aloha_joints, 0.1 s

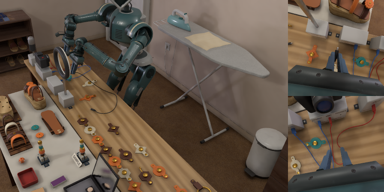R joints 69 42 -66 118 64 -100 69, 451 -157 130, 29 -1 -96, -3 -100 0, 29. L joints 64 30 -53 102 53 -104 53, 529 141 155, 35 -1 -94, -1 -100 1, 10. Torso joints 359. Base. Camera 1174 1758 1211, -49 -64 -59, -81 58 5
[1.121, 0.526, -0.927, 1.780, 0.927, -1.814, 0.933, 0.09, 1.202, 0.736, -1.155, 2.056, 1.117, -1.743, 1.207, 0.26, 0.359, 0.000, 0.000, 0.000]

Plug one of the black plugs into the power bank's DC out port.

[1.119, 0.516, -0.933, 1.771, 0.919, -1.809, 0.935, 0.00, 1.201, 0.736, -1.155, 2.056, 1.117, -1.742, 1.206, 0.26, 0.359, 0.000, 0.000, 0.000]
